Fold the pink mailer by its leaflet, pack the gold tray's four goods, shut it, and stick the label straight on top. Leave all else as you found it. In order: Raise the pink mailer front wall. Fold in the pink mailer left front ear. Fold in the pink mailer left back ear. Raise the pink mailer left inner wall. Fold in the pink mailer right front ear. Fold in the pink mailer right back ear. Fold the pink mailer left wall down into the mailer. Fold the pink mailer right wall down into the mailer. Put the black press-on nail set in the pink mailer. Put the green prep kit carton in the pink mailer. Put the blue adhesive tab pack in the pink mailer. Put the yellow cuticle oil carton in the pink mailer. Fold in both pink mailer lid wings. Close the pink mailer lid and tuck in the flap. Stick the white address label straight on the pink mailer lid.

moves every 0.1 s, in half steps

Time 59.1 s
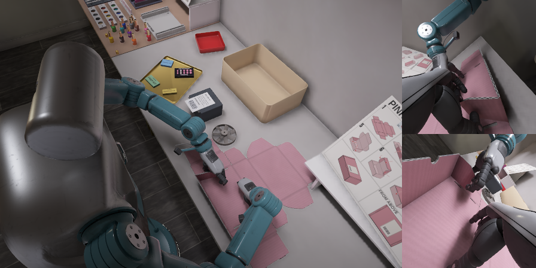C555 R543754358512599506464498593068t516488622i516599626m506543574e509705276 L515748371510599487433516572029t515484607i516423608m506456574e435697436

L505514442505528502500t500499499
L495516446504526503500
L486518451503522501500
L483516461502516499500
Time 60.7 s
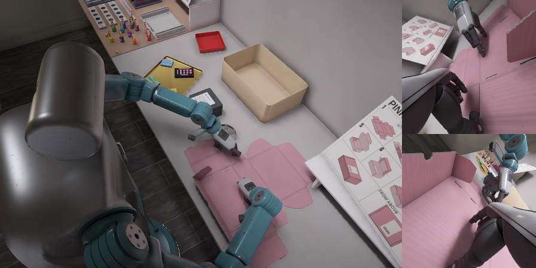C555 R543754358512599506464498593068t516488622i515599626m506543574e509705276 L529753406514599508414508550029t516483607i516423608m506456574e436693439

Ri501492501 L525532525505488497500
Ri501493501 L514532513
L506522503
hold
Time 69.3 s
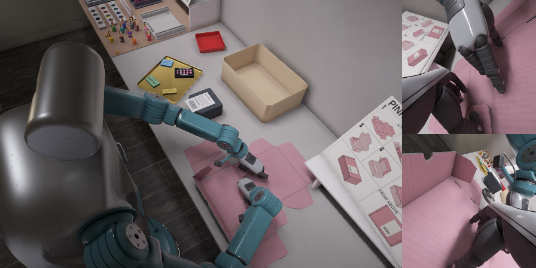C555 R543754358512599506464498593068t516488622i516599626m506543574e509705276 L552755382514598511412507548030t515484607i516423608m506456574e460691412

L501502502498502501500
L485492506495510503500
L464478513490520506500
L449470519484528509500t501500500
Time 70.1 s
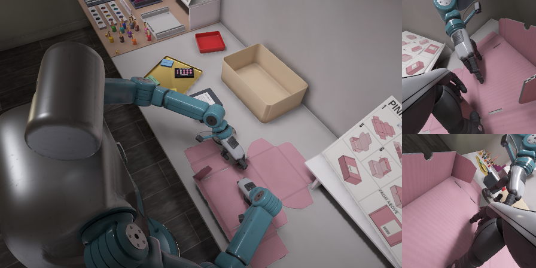C555 R543754358512599506464498593068t516488622i516599625m506543574e509705276 L531746390507600495427509567030t516484607i516423608m506456574e447691432

L415504557
L416514563502500495500
L419520568506500490500
L422526569507502487500
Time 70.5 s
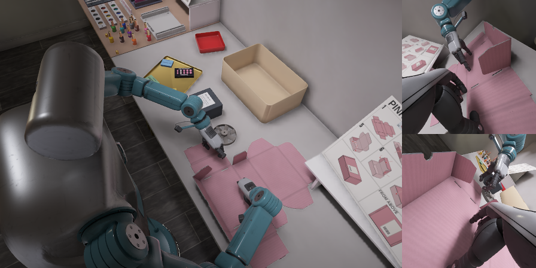C555 R543754358512599506464498593068t516488622i516599625m506543574e509705276 L512749403513599498428511569029t516483607i516423608m506456574e427692445

L428528568507502487500
L443530557508500489500
L459530541505500493500
L477532524503500496500
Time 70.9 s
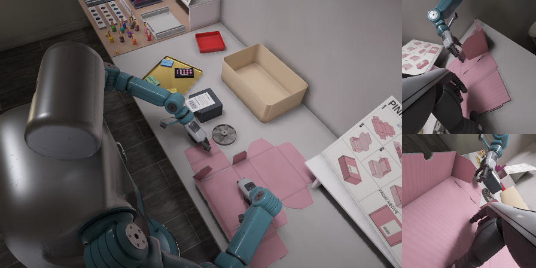C555 R543754358512599506464498593068t516488622i516599625m506543574e509705276 L502754414520598502429513569029t516483607i516423608m506456574e411690450

L491532512
L500522504500500500500
hold
L503506501
Lt500501500
hold
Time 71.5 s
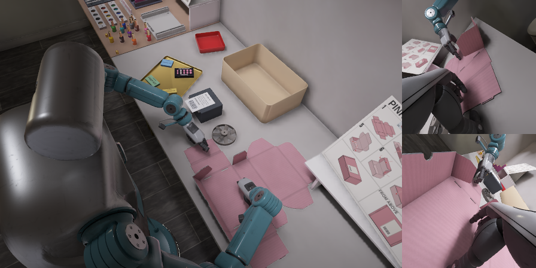C555 R543754358512599506464498593068t516488622i516599625m506543574e509705276 L500758415521598502429514569028t516483607i516423608m506456574e410691450

hold
hold
hold
hold
Lt499501500
hold
Ri501491502
hold
Lt500502500
hold
Ri502491502
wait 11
Ri503491502
hold
hold
Lt500501501
hold
hold
hold
hold
hold
Lt500502500
hold
hold
hold
hold
Lt500501500
hold
hold
hold
hold
hold
hold
hold
Lt499501500
hold
hold
Ri502491502
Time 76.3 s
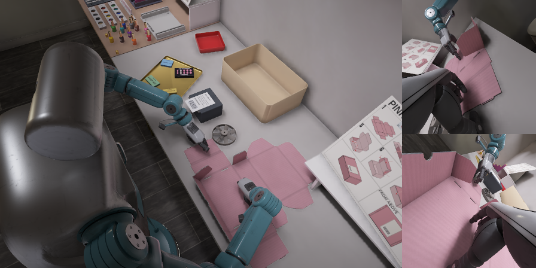C555 R543754358512599506464498593068t516488622i516599625m506543574e509705276 L500757415521598502429514569029t516483607i516423608m506456574e410691450

hold
hold
Lt500502500
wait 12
Lt500501499
hold
hold
hold
hold
Lt500502500
hold
hold
hold
hold
hold
hold
hold
hold
Ri501490502
hold
hold
hold
hold
L504506495
Ri502491502 L508506489
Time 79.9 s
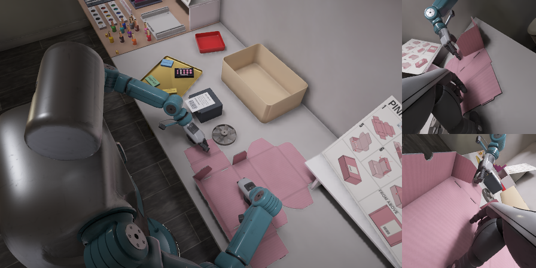C555 R543754358512599506463498593068t516488622i515599625m506543574e509705276 L500757415521598503429513569030t516484607i516423608m506456574e410691450

L512506484
L512506484
L508504489t501500499
L504500495
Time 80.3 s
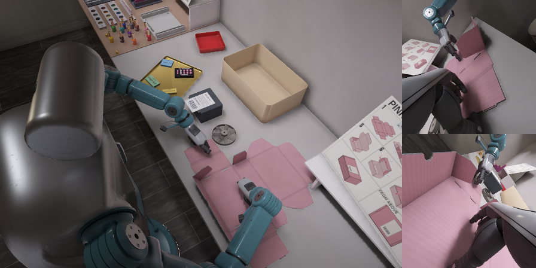C555 R543754358512599506464498593068t516488622i515599625m506543574e509705276 L502757413521598503429513569030t515485607i516423608m506456574e411692449

L503496496
L502492499
Ri502491502 L498494508t502499499
Ri503491502 L495500516e492488511
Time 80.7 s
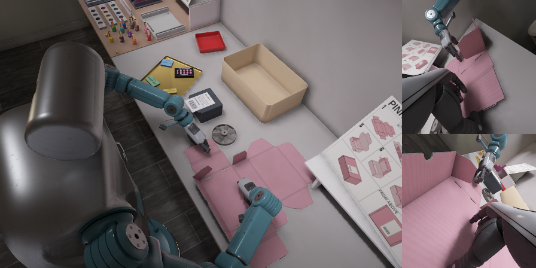C555 R543754358512599506464498593068t516488622i515599625m506543574e509705276 L501756414521598502429514569029t517483607i516423608m506456574e410692450

L494510515
L499516507t499500500
L505512497
L509506491
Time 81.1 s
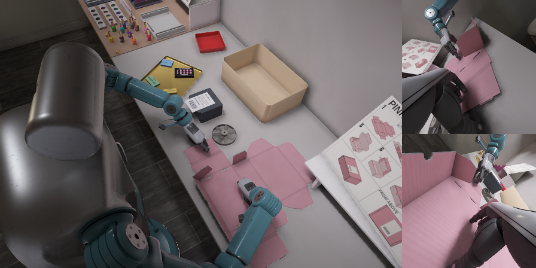C555 R543754358512599506464498593068t516488622i516599625m506543574e509705276 L500758414521598502429514569029t516483607i516423608m506456574e410691450

L510506485
L510504485t500501500
L508494489
L506482494
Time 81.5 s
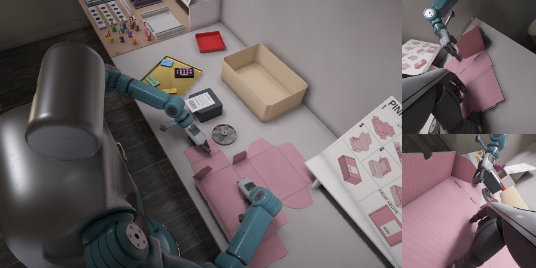C555 R543754358512599506464498593068t516488622i516599625m506543574e509705276 L502757412521598502429513569030t515484607i516423608m506456574e411692450

L506472494t501500500
L506468494497500499500t501499500
L507464492
L509458488496500497500
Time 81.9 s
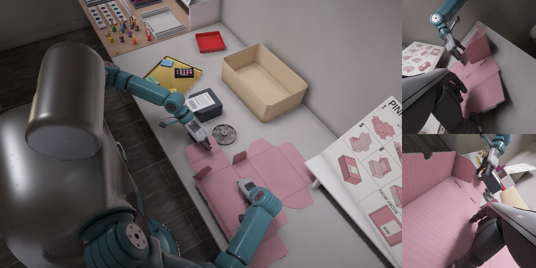C555 R543754358512599506464498593068t516488622i516599625m506543574e509705276 L502749411521598501429515569030t515485607i516423608m506456574e411690451

L515448478496500497500t502498499
Ri502491502 L520440470495500498500
L524440461493502499500
L528448452493502499500
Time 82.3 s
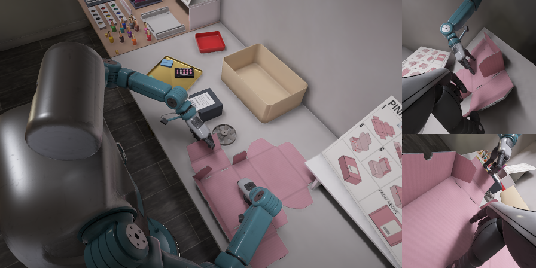C555 R543754358512599506464498593068t516488622i516599625m506543574e509705276 L506737405523597497430518569029t516484607i516423608m506456574e413688452

L532454446494500501500
L533460445495500503500
L536464441497500504500
L538470440498498505500
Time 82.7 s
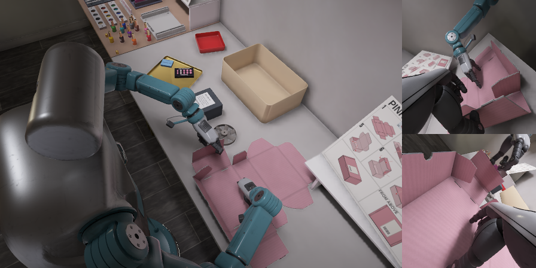C555 R543754358512599506464498593068t516488622i516599625m506543574e509705276 L512728393521598495430519569028t517483607i516423608m506456574e423689449

L538478437499498507500
L538484437500500509500
L538492437501500506500
L538500437503500505500t499500500
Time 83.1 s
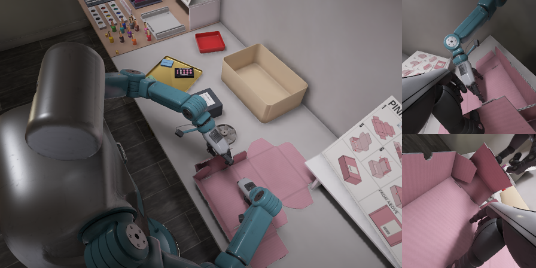C555 R543754358512599506464498593068t516488622i516599625m506543574e509705276 L520725379516599496429514569028t517483606i516423608m506456574e437690441

Ri501490502 L537506443503500505500
L532508450502498503500
L520508470
L509504491500500500500t500501500
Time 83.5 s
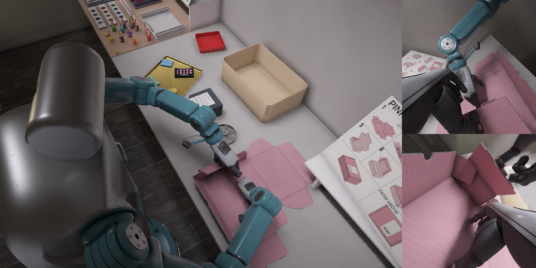C555 R543754358512599506464498593068t516488622i515599625m506543574e509705276 L525726370513599497428512568028t516483606i516423608m506456574e446691433

hold
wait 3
Ri502491502
hold
L504494500
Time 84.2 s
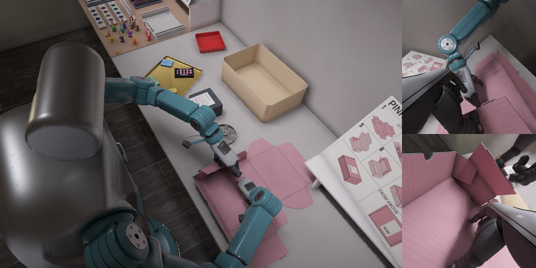C555 R543754358512599506464498593068t516488622i515599625m506543574e509705276 L525726370514599497428512568029t516483607i516423608m506456574e446691433

L504476500e510482506
L506460499
L506458499
R496526493 L510464497501502502500t499506506i499494506
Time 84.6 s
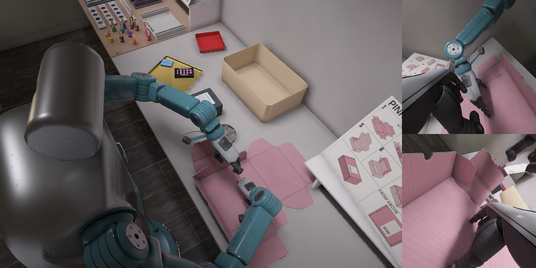C555 R543754358512599506464498593068t516488622i515599625m506543574e509705276 L525720370514599497428512568029t516484607i516423608m506456574e448687434

R496506493 L514472497506508506500t499509513i499489515
R504490475496502505500t500515504i501490502 L518480495508510507500t499513516i499484517
R522478442499506510500t498516500i500488497 L520486495508510507500t498517512i500484511
R532468418502510515500t497517493i499493494 L519494496508512507500t502517505i501488503
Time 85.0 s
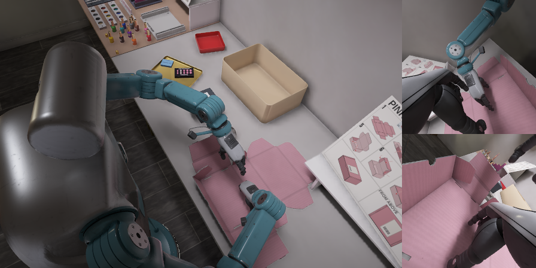C555 R545751352508600505466498594051t517500625i516589627m506543574e510704272 L528714369509600501432505573052t515498623i514405625m506456574e455682432

R531464407501510518500t498511490i499495490 L521502500507512505500t501514500i501490499
R515460412504516516500t500510484i500493484 L517514502505508502500
R490458425509526511500t500504491i500494489 L514526501504504500500t499504499
R469458437513532507500t500505492i500497492 L511548499504504500500
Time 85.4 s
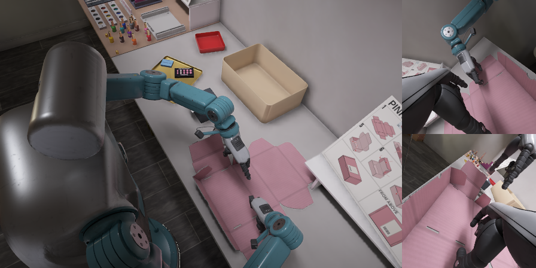C555 R548744335498600507476493597033t516513612i515580613m506543574e508700256 L532715369507600505437501577070t516511623i515395624m506456574e458680429

R457456444515534506500t500504499i500497500 L510572497i500499500
R453458448513536507500t501513497i502488497m500500497 L510592497501502497500
R451462449513536507500t500501500i500498499m500501500 L508600498501502497500
R446476452515534506500t500508498i501492497m500500498 L508596498503502496500
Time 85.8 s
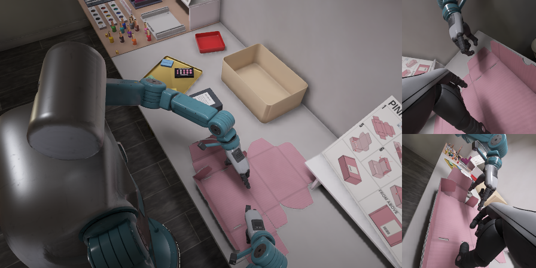C555 R538733322498598519506481598020t516522607i517571608m506544573e494695236 L534734369508599507439500579071t515512623i515395624m506456574e457687424

R441494455515534503500t500494499i499506499m500500502e402484436 L508586498503502496500
R448522465512530500500 L504572500501502497500
R462552478507522501500t500494500i499506500 L502552499
R478568489504514503500 L501540502
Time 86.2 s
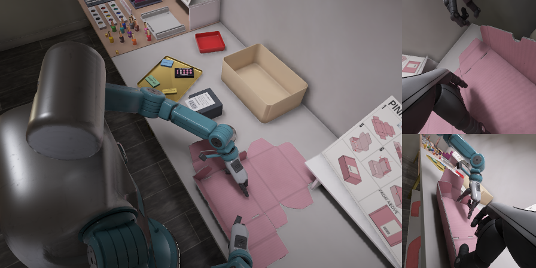C555 R527737315502596528527473592027t516517607i516577607m506544574e475694226 L535750369510599507440500580071t515512623i515396624m506456574e456692419

R492568498 L501536502
R499550503500500500500 L500534500
R501522502 L498532501
L497532502
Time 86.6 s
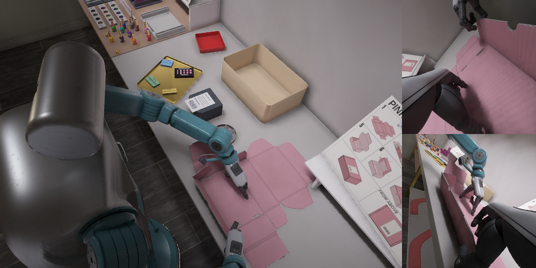C555 R526747315502596529529472592028t516517607i516577607m506544574e472698228 L536754368511599507440501580073t514514622i515397624m506456574e455694417

L496534505
Li501496499
Lt502496502
Lt503495502i502495498
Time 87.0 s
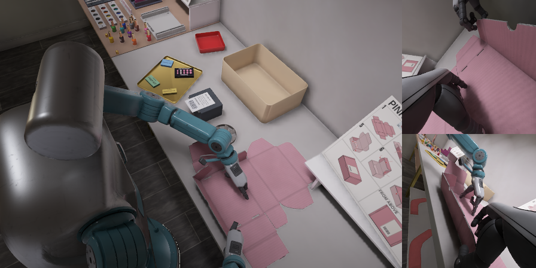C555 R526747315502596528529472592028t516517607i516577607m506544574e472698228 L536754368511599507440502580074t514515622i514396624m506456574e455694416

Lt503494502i502496499
Lt503493502
R507502501
Lt503492503i502499500
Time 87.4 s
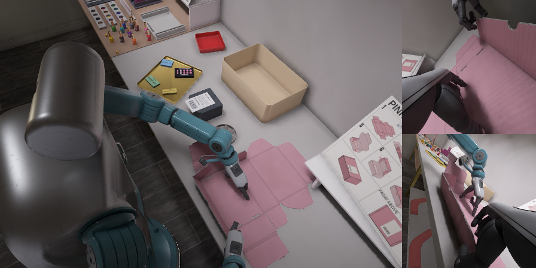C555 R526747315502596528529472592028t516517607i516577607m506544574e472698228 L536755368511599508440500580077t514516621i514392623m506456574e456694416

Lt504491503i503500500
Lt504490503
Lt504490503i503501501
Lt504489503
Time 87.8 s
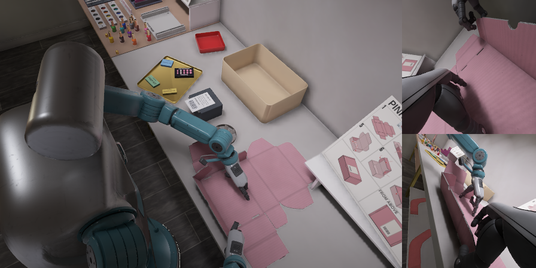C555 R527747315502596528529472592028t516517607i516577607m506544574e472698228 L536755368511599508440500580077t515515622i515391622m506456574e456694416

Li502503501
Lt503488503i502503501
R505504504 Lt503487504i502504502
R516516512
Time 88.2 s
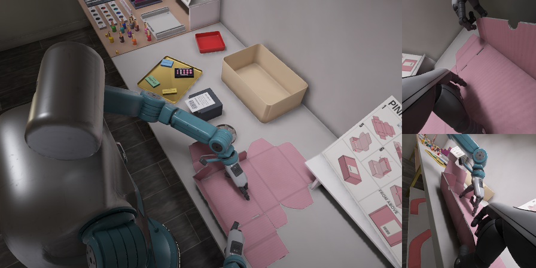C555 R527747315502596528529472592028t516517607i516577607m506544574e472698229 L536755368510599508439500580076t515515622i515391622m506456574e456694416

R527526519498496501500 Li502505502
R538520527497486499500 Lt504488503i502506502
R542504534497476499500 Lt504489503
R541492541495470498500 Li502507502
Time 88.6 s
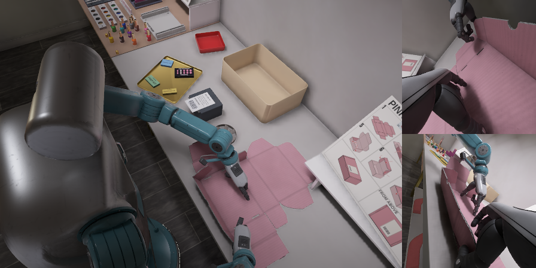C555 R533751321500596527519473594028t516517607i516577607m506544574e482701235 L536755368511599508439500580076t515515622i515392623m506456574e456694416

R534486548492468498500 Lt503489503
R520488556492468498500 Lt503490502i502508502
R508490560492468498500 Lt503491502i502509503
R494494558492468498500 Li502512504
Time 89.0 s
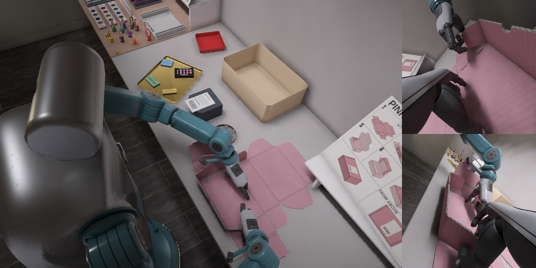C555 R537748331496598521496479598029t516516607i516577607m506544574e496703246 L536755368511599508440500580077t515515622i515391622m506456574e456694416

R481500556494468497500 Li502514505
R470506549494468497500 Li502517505
R462508542494470497500 Li502518505
R455512534496472497500 Lt503492501
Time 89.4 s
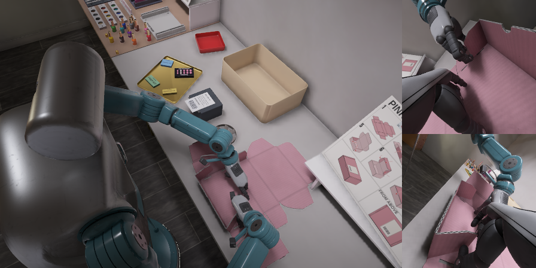C555 R532748341495599515475484595029t516516607i516577607m506544574e501705256 L536755368511599508440500580076t515515622i515392623m506456574e456694416

R453516526496474497500
R451520516499478498500 Li502517504
R458516507500484500500 Lt503492502
R491502491500496500500
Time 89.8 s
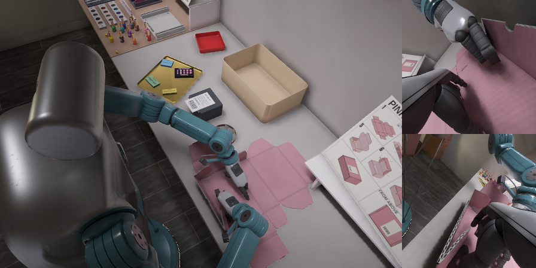C555 R520752345494599512457486589029t516516607i516577607m506544574e501706259 L536754368511599507440501580076t515516621i515394623m506456574e456694416

R529486479497506499500 Lt502491503
R558478465497512499500 Lt502490503
R571476456497514499500 Li502516504
R580486451497518499500
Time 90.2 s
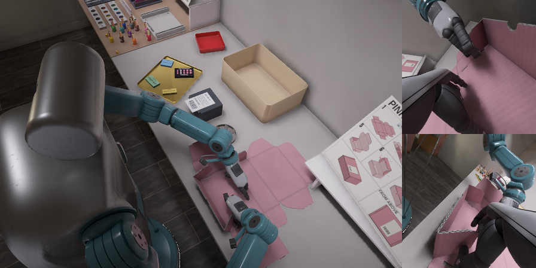C555 R528748340495599511461488591028t516517607i516577607m506544574e503703255 L536754368511599507440502580077t515517621i515395624m506456574e456694416

R584498453497520499500
R588510474499518494500
R594516496500514488500 Lt503491502
R595518511500512488500
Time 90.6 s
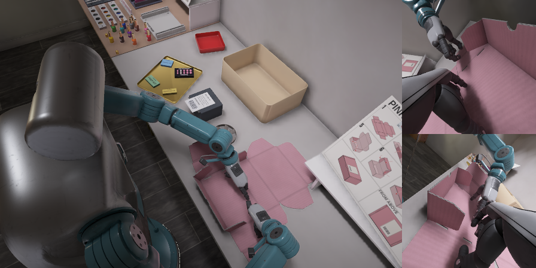C555 R549748332501599511474490596028t516517607i516577607m506544574e507700256 L536754368511599507440501580076t515516621i515394623m506456574e456694416

R595520514500512488500
R591520515499510487500
R587520516499510487500
R569522512501508490500
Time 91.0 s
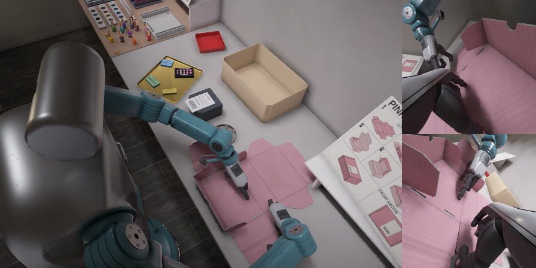C555 R569752335510599511481491598028t516517607i516577607m506544574e514699268 L536754368511599507440501580076t515516621i515394623m506456574e456694416

R546526509501506493500
R526528506 Lt502491502
R514528504
R508520502
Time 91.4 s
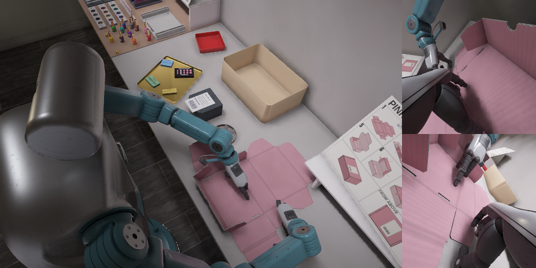C555 R575757337514598511483492598028t516517607i516577607m506544574e516698275 L536754368511599507440501580076t515516621i515394623m506456574e456694416

hold
hold
hold
hold
hold
Rt500499500
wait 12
Rt499499500
hold
hold
hold
hold
hold
Rt500499500
hold
hold
hold
hold
hold
Rt501499500
hold
hold
hold
Lt503490502
hold
hold
hold
hold
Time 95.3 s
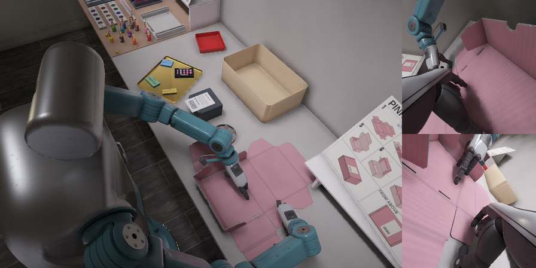C555 R576758337514598511483492598029t516516607i516577607m506544574e516698275 L536754368511599507440501580076t515516621i515394623m506456574e456694416

hold
hold
hold
hold
hold
Lt503489503i503516504
hold
hold
hold
Lt502488503
Li502516504
hold
Lt502488503
hold
hold
hold
Lt503488503
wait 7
Rt500500501
Rt500500501
Rt500500501
R500506500t500499500
hold
Lt503489503
hold
hold
L492506507
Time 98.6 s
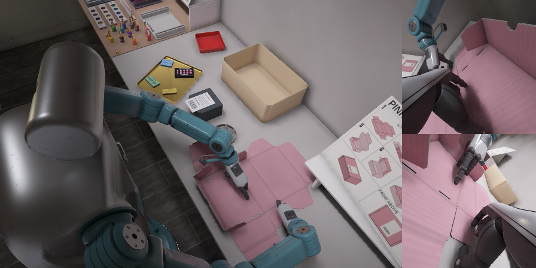C555 R576758337514598511483492598029t516516607i516577607m506544574e516698275 L536754368511599507440501580076t515516621i515395624m506456574e456694416

R498506501t501500500 L491484509
R492506514 L490480515t503493501e496490525
R483506528 L488488520t499503500i500501500
R479504537 L484496529t498506499i498489497
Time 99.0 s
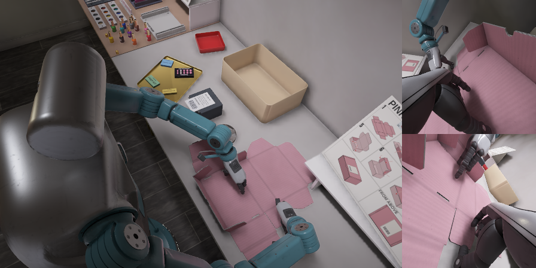C555 R575758338514598510484492598029t516516607i516577607m506544574e516698276 L534751370510599507440500580058t518505624i517410627m506456574e454693421

R478506538 L483498535i498486497
R478506538 L482500538i498488497
R476504539 L481500536
R478504538 L484500529t499501500
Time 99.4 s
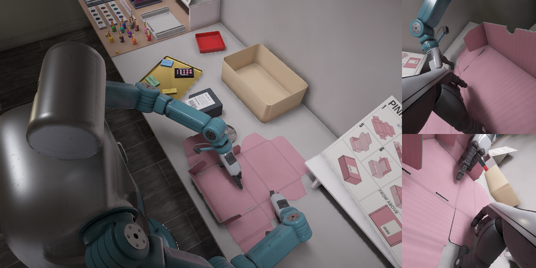C555 R570758347514598510483492598029t516516607i516577607m506544574e514700278 L530751379510599507440500580071t516512623i515395624m506456574e449693427

R478506535 L488500520
R487506521
L499502503
hold
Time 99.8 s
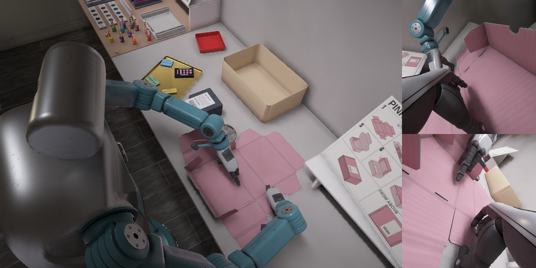C555 R568758352514598510483492598029t516516607i516577607m506544574e514701280 L529751381510599507440500580072t515512623i515395624m506456574e448693429

Rt500501500
hold
hold
R497504502 L500500500
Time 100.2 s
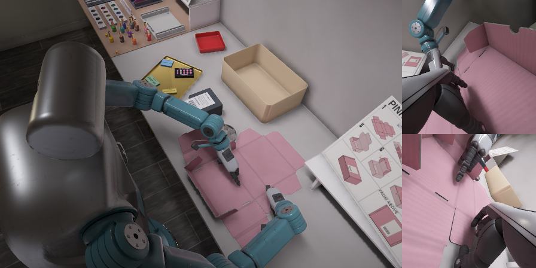C555 R568758352514598510483492598028t515517607i516577607m506544574e514701280 L529751381510599507440500580072t515512623i515395624m506456574e448693429

Rt501500500
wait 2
L496514497500498500500
Rt501499500 L493530495500496500500
L489536492500494500500
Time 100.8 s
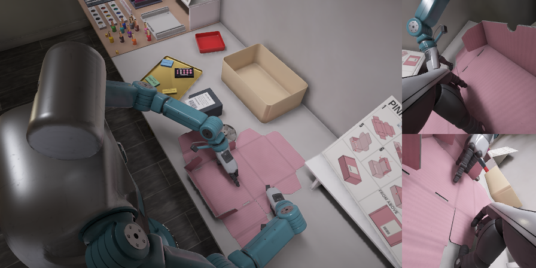C555 R568758352514598510483492598028t516517607i516577607m506544574e514701280 L528754381510599507439500579072t515512623i515395624m506456574e447694428

L492532493500494500500
L492530498t502498501i501499500
hold
Rt502500500 Lt506496502
Lt507496502i503498500
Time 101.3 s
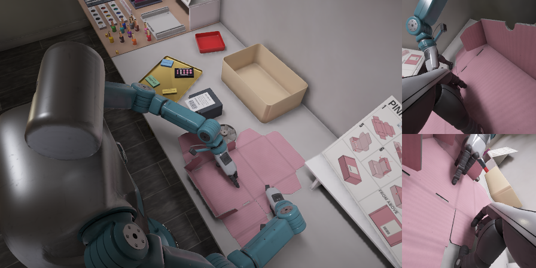C555 R568758352514598510483492598029t515516607i516577607m506544574e514701280 L527755380511599507437502577074t511515622i513395624m506456574e446695428

Lt508495502
R497504506500496500500 Li504498500
R495504512500490500500 Lt509494503
Rt502500500 Lt510493503
R496502509 Li504498500
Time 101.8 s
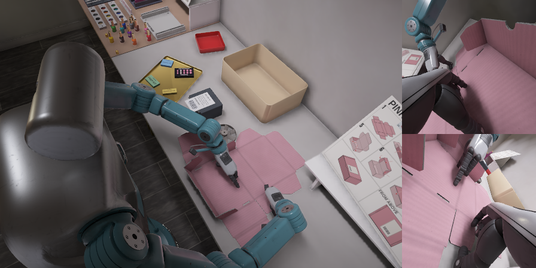C555 R567758352514598510479493598030t516515607i516577607m506544574e514700282 L528755380511599508437501577074t512515622i514395624m506456574e446695428

R496494509t502502499 Lt510493503
R496486509 Lt510492503i504498500
R496478509t502503498 Lt510492503i503497499
R493472513503500501500t502504498 Lt510492503
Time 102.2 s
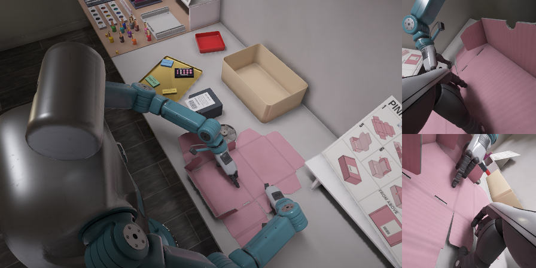C555 R567756353514598511479493597031t516514608i516577607m506544574e515700281 L528755380511599508437501577074t513514622i515395624m506456574e446695428

R491468517504498503500 Lt510491503
R488464523506498503500 Lt511491503i503498500
R482460533508496502500t502504497
R475462541510494501500t502505497 Lt511490503i503499500
